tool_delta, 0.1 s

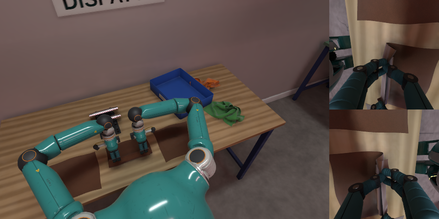R -106 924 583, 10 97 -21, 38 -23 -90, 0, tips 0 -5 144, 12 3 145, -12 3 145. L -237 920 531, 10 97 -21, -38 23 90, 0, tips 0 5 146, 12 -2 146, -12 -2 146. Base. Camera 977, 1 72 69, 100 -1 0

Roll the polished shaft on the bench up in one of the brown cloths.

R501493499493500500500t500529479i500478487m500476486 L501507500507501500501t500467476i500526483m500526484
